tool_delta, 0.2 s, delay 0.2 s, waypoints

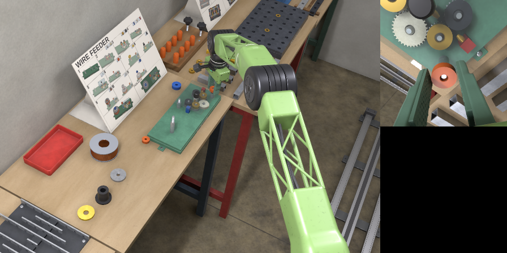R 211 1293 1434, 0 100 0, -47 0 88, 33. Base. Camera 1352, 7 72 69, 100 -9 0

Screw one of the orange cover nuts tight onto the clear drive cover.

R499499501500500506484 B500499500
